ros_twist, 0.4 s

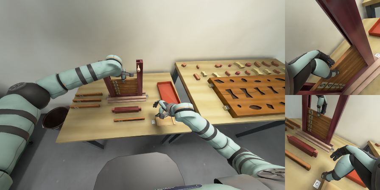R 400 -125 837, 1 39 -92, 100 -3 0, 49, tips 13 8 104, 18 70 106, 3 70 106. L 599 54 907, -3 -2 -100, -100 7 3, 7, tips 13 -31 105, 18 -51 104, 3 -50 103. Base. Camera 147 -10 1345, 60 -8 -80, -11 -99 2

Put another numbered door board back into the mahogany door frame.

right_twist: {linear: {x: 0.000, y: 0.000, z: 0.000}, angular: {x: 0.00, y: 0.00, z: 0.00}}
right_gripper: {position: 0.049}
right_thumb: {thumb_x: 0.000, thumb_y: 0.000, thumb_z: 0.000}
right_index: {index_x: 0.000, index_y: 0.000, index_z: 0.000}
right_middle: {middle_x: 0.000, middle_y: 0.000, middle_z: 0.000}
left_twist: {linear: {x: -0.001, y: 0.000, z: 0.040}, angular: {x: 0.00, y: 0.00, z: 0.00}}
left_gripper: {position: 0.014}
left_thumb: {thumb_x: -0.002, thumb_y: 0.036, thumb_z: 0.010}
left_index: {index_x: 0.002, index_y: -0.028, index_z: 0.008}
left_middle: {middle_x: -0.002, middle_y: -0.020, middle_z: 0.005}
cmd_vel: {linear: {x: 0.000, y: 0.000}, angular: {z: 0.000}}
